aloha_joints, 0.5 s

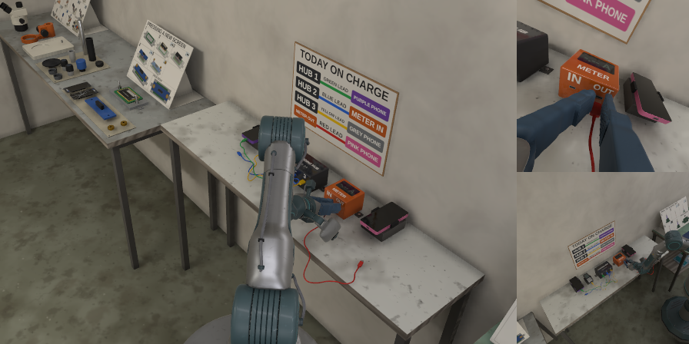R joints -62 59 101 -121 53 -26, 502 522 906, 88 20 -43, 27 -95 12, 14. Torso joints 255. Base. Camera -243 -603 2024, 31 74 -59, 93 -38 1
[-1.080, 1.037, 1.762, -2.120, 0.929, -0.448, 0.16, 0.255, 0.000, 0.000, 0.000]

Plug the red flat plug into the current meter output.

[-1.073, 1.042, 1.743, -2.108, 0.921, -0.465, 0.08, 0.255, 0.000, 0.000, 0.000]
